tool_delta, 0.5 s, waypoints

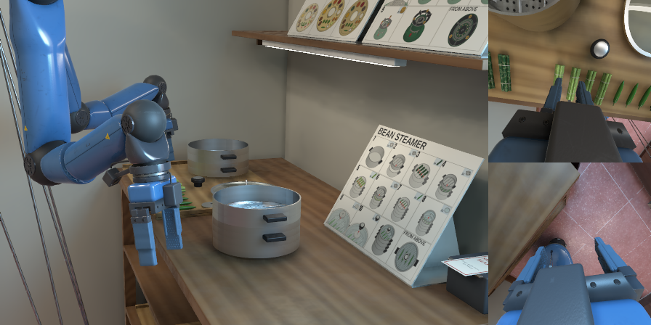R -138 408 1081, 13 98 -12, -32 -7 -95, 94. L -235 460 2058, 17 98 5, 32 0 -95, 31. Base. Camera 559, 0 23 97, 100 -1 0

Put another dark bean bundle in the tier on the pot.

R500500500 L470329534501500500500 B500500500
